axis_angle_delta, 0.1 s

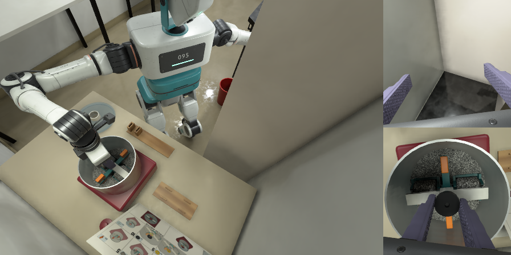R 375 -411 973, 0 0 -100, 96 27 0, 41. L 393 392 1137, 72 -46 -52, -50 -86 6, 128. Base. Camera 682 -284 1627, -40 29 -87, 46 89 8

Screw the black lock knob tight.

right position: 0.1 0.1 0.0; rotation: 0.00 0.02 -1.00 27.5; gripper: 3.7
left position: 0.0 0.0 0.0
base: 0.0 0.0 0.0
